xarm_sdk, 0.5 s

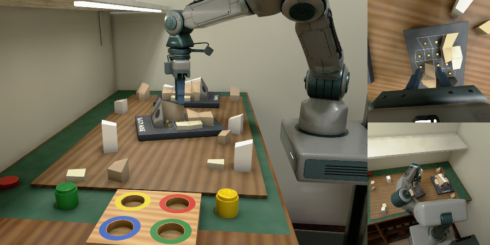R 517 101 96, 1 -1 -100, -27 96 -1, 42. Base. Camera 372 1103 334, 13 -95 -30, -99 -13 0
arm.set_servo_cartesian([516.6, 101.3, 96.0, -179.5, 0.4, -164.0])
arm.set_gripper_position(321)
base.move(0.0, 0.0, 0.0)

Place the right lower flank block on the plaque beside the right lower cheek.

arm.set_servo_cartesian([467.9, 16.2, 122.4, -179.9, -0.1, -168.5])
